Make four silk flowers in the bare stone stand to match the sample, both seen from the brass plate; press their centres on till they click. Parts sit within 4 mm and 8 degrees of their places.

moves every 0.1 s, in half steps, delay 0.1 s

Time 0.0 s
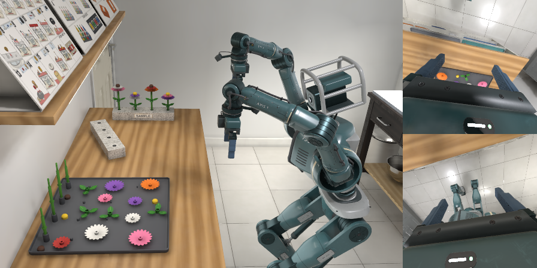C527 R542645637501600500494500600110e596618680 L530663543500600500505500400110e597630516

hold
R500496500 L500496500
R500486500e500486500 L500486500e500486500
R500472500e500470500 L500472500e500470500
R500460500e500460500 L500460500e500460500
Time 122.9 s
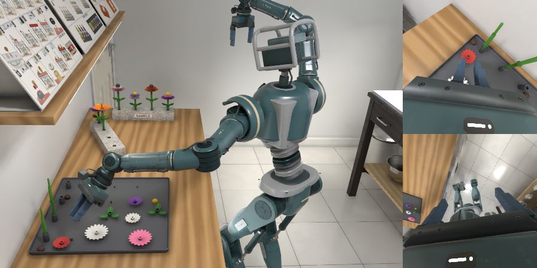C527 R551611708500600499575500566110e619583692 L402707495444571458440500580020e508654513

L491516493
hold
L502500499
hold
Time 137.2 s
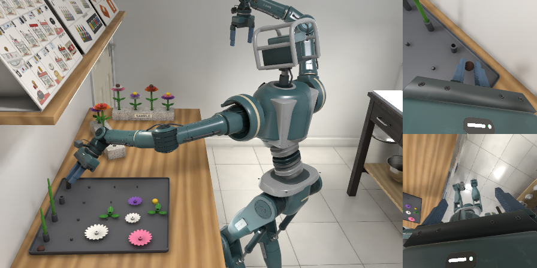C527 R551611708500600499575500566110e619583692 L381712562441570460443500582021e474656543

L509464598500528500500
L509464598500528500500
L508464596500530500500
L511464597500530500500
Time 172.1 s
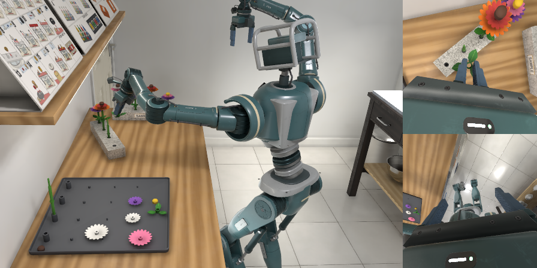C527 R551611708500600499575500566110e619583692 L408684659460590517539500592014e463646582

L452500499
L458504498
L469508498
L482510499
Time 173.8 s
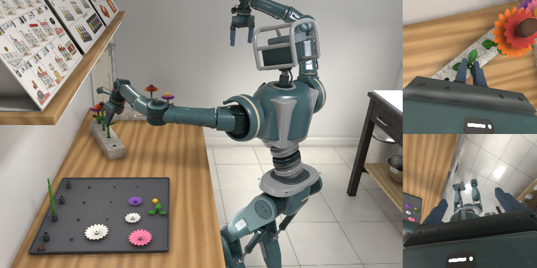C527 R551611708500600499575500566110e619583692 L396697658460590517539500592014e463651588

L500524500
L500534500
L500538500
L500534500
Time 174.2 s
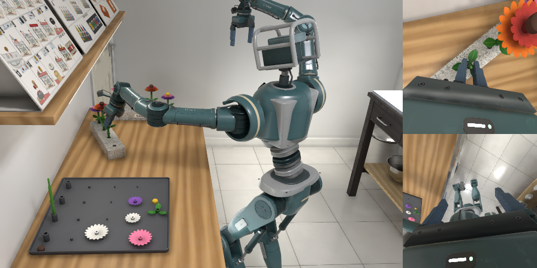C527 R551611708500600499575500566110e619583692 L396701658460590517539500592014e463653588

L500528500
L500516500
hold
hold
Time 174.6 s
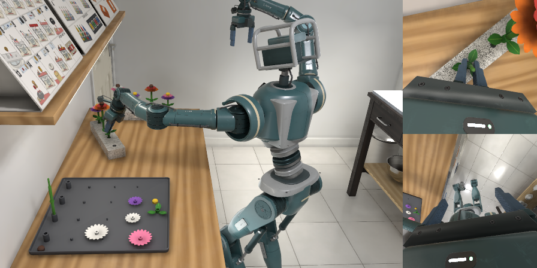C527 R551611708500600499575500566110e619583692 L396707658460590517539500592014e463656588

L500500500500500500510
L500500500500500500509
hold
hold
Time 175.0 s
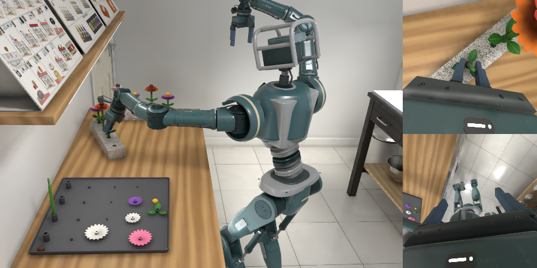C527 R551611708500600499575500566110e619583692 L396707658460590517539500592024e463656588

L502498499
L513484495
L525470487
L534468473500496500500
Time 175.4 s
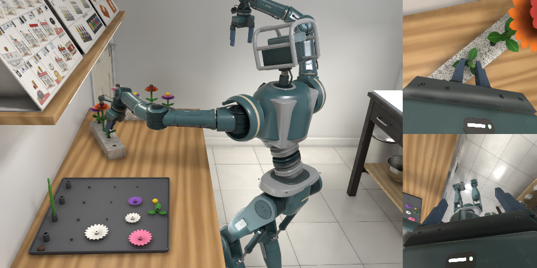C527 R551611708500600499575500566110e619583692 L398705658460590517539500592023e463655587

L539474458500492500500
L537486432500484500500
L535496409502476499500
L532504395502472499500
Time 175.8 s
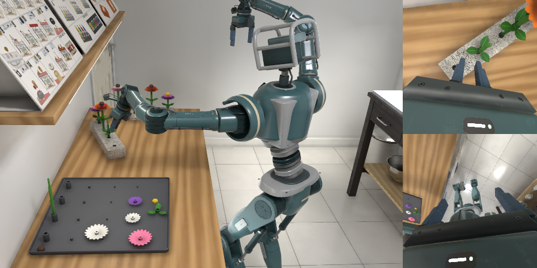C527 R551611708500600499575500566110e619583692 L406700646458590513531500595023e463653574

L528510391499470498500e523496410
L521510391499470498500e527496419
L517510391499472498500e532498421
L514510390499472498500
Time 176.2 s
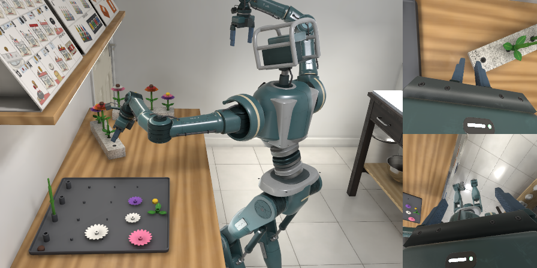C527 R551611708500600499575500566110e619582692 L411702623456590505510500600023e468653555

L514510390499472498497
L512510391500472500500
L512510389498472501500
L512510389498470501500
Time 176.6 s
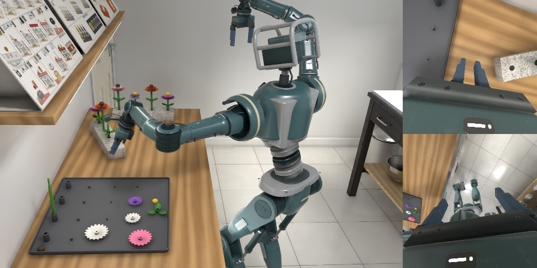C527 R551611708500600499575500566110e619582692 L414704599456590496489499599020e477653539

L511510391499472498500
L512510391499472498500
L512510391500472500500e549500451
L513510392500472500500e547504456
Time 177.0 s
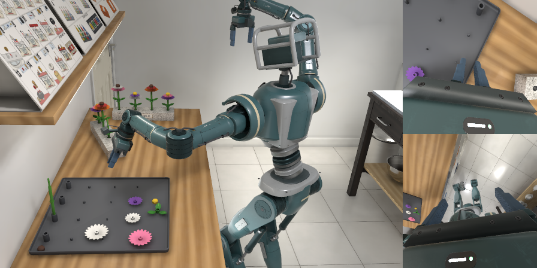C527 R551611708500600499575500566110e619582692 L416706576459590486468500595020e487652527

L511510391500472500500e547504463
L511510391500472500500
L512510389500472500500
L513510392500472500500
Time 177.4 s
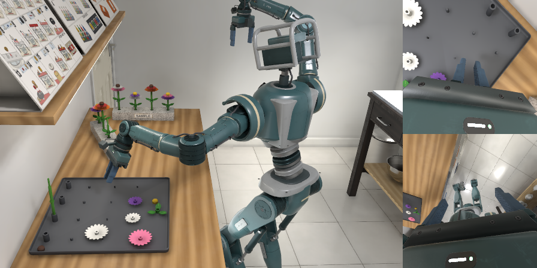C527 R551611708500600499575500566110e619583692 L419708552462590478449500586020e498652519

L512510391499470498500e540500477
L512510391499472498500e533504482
L511512393500472500500e531502485
L511510393498472501500e525502487
